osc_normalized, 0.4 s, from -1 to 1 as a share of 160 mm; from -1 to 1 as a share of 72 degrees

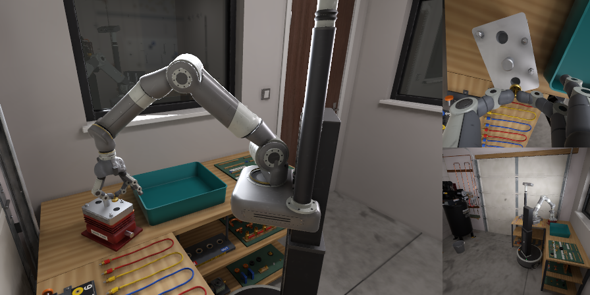R 656 103 200, 0 0 -100, -52 -85 0, 2, tips 0 -16 157, 30 95 176, 0 10 159, -30 95 176. Base. Camera 9 858 753, 24 -90 -35, -97 -25 0

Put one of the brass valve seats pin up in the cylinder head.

[0.006, 0.003, -0.221, 0.000, 0.000, 0.000, 1.00, 0.000, 0.000, 0.000, 0.000, 0.000, 0.000, 0.000, 0.000, 0.000, 0.000, 0.000, 0.000, 0.000, 0.000, 0.000]
